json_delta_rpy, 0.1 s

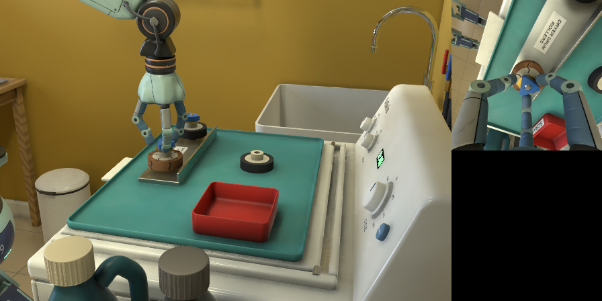R 427 83 1013, -3 4 -100, 100 -2 -3, 38, tips 0 -27 147, 24 13 146, -24 13 147. Base. Camera 769 -815 1379, -21 90 -38, 97 23 1

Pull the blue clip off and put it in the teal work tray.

{"arm": {"position": {"x": 0.0, "y": 0.3, "z": 0.4}, "rotation": {"roll": -0.6, "pitch": -0.4, "yaw": 0.0}}}
